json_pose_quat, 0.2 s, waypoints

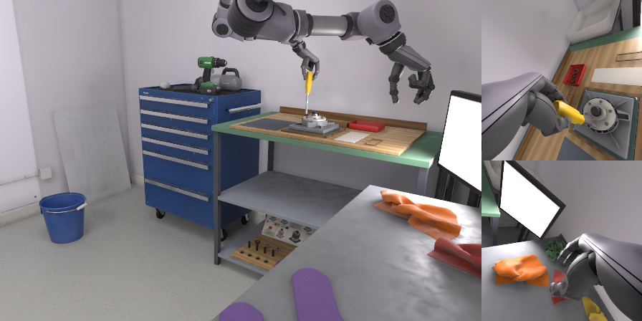R 380 -400 1120, 0 0 -100, 98 -18 0, 41, tips 15 19 124, 23 75 126, 5 75 125, -11 40 66, -27 38 59. L 395 452 1108, -3 6 -100, -99 -11 2, 19, tips 14 -29 124, 22 -64 125, 5 -62 125, -12 -43 56, -28 -40 50. Base. Camera -207 -1330 1243, 15 95 -29, 99 -15 1
{"right": {"position": [0.380, -0.400, 1.120], "rotation": [0.000, -0.767, -0.642, 0.001], "gripper": 0.041, "thumb": [0.015, 0.019, 0.124], "index": [0.023, 0.075, 0.126], "middle": [0.005, 0.075, 0.125], "ring": [-0.011, 0.040, 0.066], "little": [-0.027, 0.038, 0.059]}, "left": {"position": [0.395, 0.452, 1.108], "rotation": [0.012, -0.745, 0.667, 0.031], "gripper": 0.019, "thumb": [0.014, -0.029, 0.124], "index": [0.022, -0.064, 0.125], "middle": [0.005, -0.062, 0.125], "ring": [-0.012, -0.043, 0.056], "little": [-0.028, -0.040, 0.050]}, "base": [0.000, 0.000, 0.000]}

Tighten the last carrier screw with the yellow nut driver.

{"right": {"rotation": [0.001, -0.767, -0.641, 0.001], "gripper": 0.042, "thumb": [0.014, 0.018, 0.125], "middle": [0.005, 0.076, 0.125], "little": [-0.027, 0.037, 0.059]}, "left": {"position": [0.397, 0.452, 1.108], "rotation": [0.010, -0.894, 0.446, 0.035], "gripper": 0.005, "thumb": [0.020, -0.064, 0.108], "index": [0.020, -0.039, 0.114], "middle": [0.005, -0.049, 0.119]}}
